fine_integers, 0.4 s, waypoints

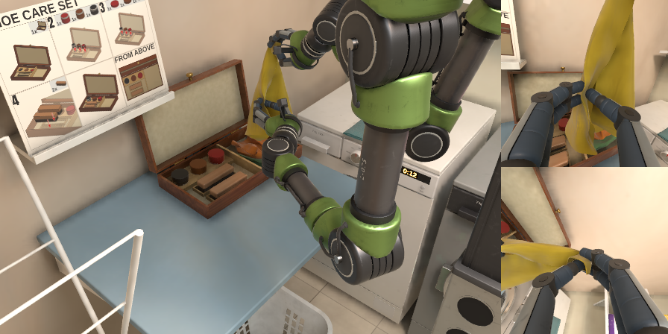R 543 -117 1347, 93 -29 -22, 18 -17 97, 0, tips 0 -3 143, 12 1 147, -12 1 146. L 547 -76 1192, 91 -42 5, -42 -91 0, 1, tips 0 10 145, 12 -7 146, -12 -9 147. Base. Camera -179 808 1815, 53 -61 -59, -75 -66 -1
54307,-11693,134727,15932,10451,9702,0,0,-271,14295,1152,149,14746,-1152,90,14562,54750,-7607,119190,19257,-4267,20280,116,0,1005,14543,1152,-744,14610,-1152,-899,14658,0,0,0

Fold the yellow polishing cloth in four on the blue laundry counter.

54313,-11701,134725,15934,10442,9694,0,0,2249,12605,1151,-2349,13142,-1152,-2140,13210,54761,-7610,119184,19258,-4267,20280,137,0,993,14544,1152,-755,14593,-1151,-882,14660,-1,1,2
